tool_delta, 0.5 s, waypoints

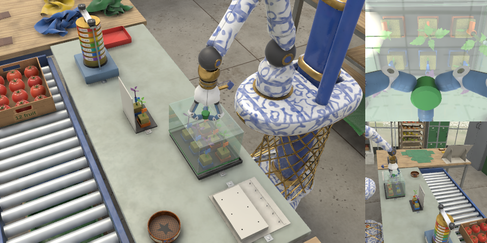R 82 936 982, -2 100 0, -7 0 -100, 23, tips 0 -20 131, 17 9 132, -17 9 132. Base. Camera 1105, 0 70 72, 100 0 0

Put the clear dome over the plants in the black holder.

R504500507500499500485t500503499i494497497m506497497
